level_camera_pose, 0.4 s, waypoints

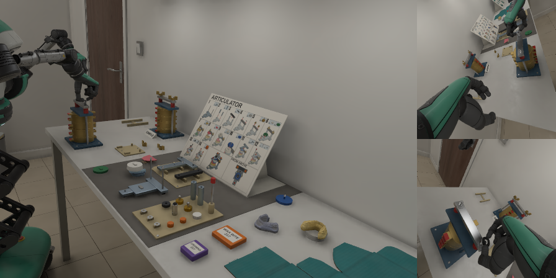R -501 313 1372, 0 100 0, 41 0 91, 9, tips 18 30 106, 18 62 108, 6 45 65, -10 43 57, -22 41 52. L -659 250 1697, 0 100 -1, -95 0 32, 36, tips 15 -21 124, 24 -72 125, 7 -73 125, -10 -40 66, -21 -39 59. Base. Camera 513, 2 31 95, 100 -6 0
R375578593500600500541500591009t500500500i500500500m500500500r500500500l500500500 L335562674500600499405500532036t500500500i500500500m500500500r500500500l500500500 B500500500

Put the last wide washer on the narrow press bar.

R375580593499600501540499592005t500500499i500497499 Lr500500499
